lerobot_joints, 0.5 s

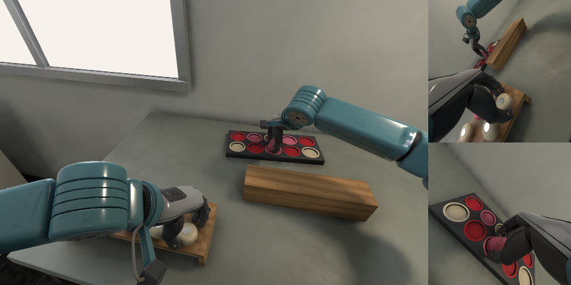R joints 78 54 -64 94 46 -75 57, 626 -347 37, 1 0 -100, 95 -32 1, 32, tips 15 21 124, 21 67 126, 4 68 125. L joints 86 23 -77 127 55 -78 46, 399 -31 68, 0 0 -100, -59 81 0, 44, tips 15 -17 125, 24 -76 126, 6 -77 125. Torso joints 215. Base. Head -16 38. Camera 190 -24 441, 76 -22 -61, -28 -96 0
{"right_j1.pos": 78.4, "right_j2.pos": 54.3, "right_j3.pos": -64.5, "right_j4.pos": 94.4, "right_j5.pos": 46.0, "right_j6.pos": -75.1, "right_j7.pos": 57.1, "right_grip.pos": 33, "right_thumb_x.pos": 15.4, "right_thumb_y.pos": 21.1, "right_thumb_z.pos": 124.4, "right_index_x.pos": 21.3, "right_index_y.pos": 67.4, "right_index_z.pos": 125.6, "right_middle_x.pos": 4.2, "right_middle_y.pos": 68.4, "right_middle_z.pos": 125.4, "left_j1.pos": 85.9, "left_j2.pos": 23.1, "left_j3.pos": -76.7, "left_j4.pos": 126.9, "left_j5.pos": 55.2, "left_j6.pos": -78.4, "left_j7.pos": 46.3, "left_grip.pos": 46, "left_thumb_x.pos": 15.1, "left_thumb_y.pos": -17.1, "left_thumb_z.pos": 124.6, "left_index_x.pos": 24.0, "left_index_y.pos": -76.4, "left_index_z.pos": 125.9, "left_middle_x.pos": 6.3, "left_middle_y.pos": -76.7, "left_middle_z.pos": 125.2, "t1.pos": 215.1, "forward.pos": 0.0, "left.pos": 0.0, "turn_left.pos": 0.0, "pan.pos": -16.1, "tilt.pos": 37.9}

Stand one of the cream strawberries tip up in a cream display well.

{"right_j1.pos": 78.7, "right_j2.pos": 54.3, "right_j3.pos": -64.3, "right_j4.pos": 94.6, "right_j5.pos": 46.2, "right_j6.pos": -75.6, "right_j7.pos": 57.0, "right_grip.pos": 41, "right_thumb_x.pos": 15.2, "right_thumb_y.pos": 18.0, "right_thumb_z.pos": 124.2, "right_index_x.pos": 21.2, "right_index_y.pos": 72.0, "right_index_z.pos": 125.5, "right_middle_x.pos": 4.1, "right_middle_y.pos": 72.9, "right_middle_z.pos": 125.4, "left_j1.pos": 85.6, "left_j2.pos": 23.2, "left_j3.pos": -76.9, "left_j4.pos": 127.1, "left_j5.pos": 54.7, "left_j6.pos": -78.3, "left_j7.pos": 46.4, "left_grip.pos": 34, "left_thumb_x.pos": 15.2, "left_thumb_y.pos": -18.5, "left_thumb_z.pos": 124.8, "left_index_x.pos": 24.1, "left_index_y.pos": -68.4, "left_index_z.pos": 125.8, "left_middle_x.pos": 6.3, "left_middle_y.pos": -66.7, "left_middle_z.pos": 125.2, "t1.pos": 215.0, "forward.pos": 0.1, "left.pos": 0.0, "turn_left.pos": 0.0, "pan.pos": -16.2, "tilt.pos": 37.8}
